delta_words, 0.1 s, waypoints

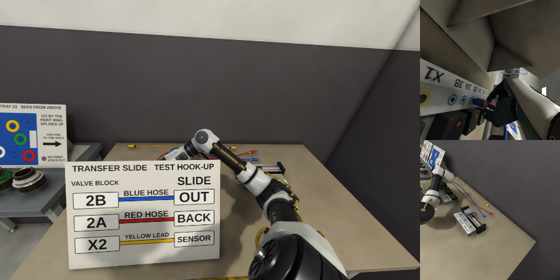R -164 474 491, -66 66 36, -45 4 -89, 7, tips 16 31 124, 15 62 125, 7 44 67, -10 41 59, -22 40 54. Base. Head -50 30. Camera 560, 3 54 84, 100 -5 0

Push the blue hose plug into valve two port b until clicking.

R right 0 tipaway 0 close 4t499504500i500495500m499500507r500499507l501499506 B500500500 E500500
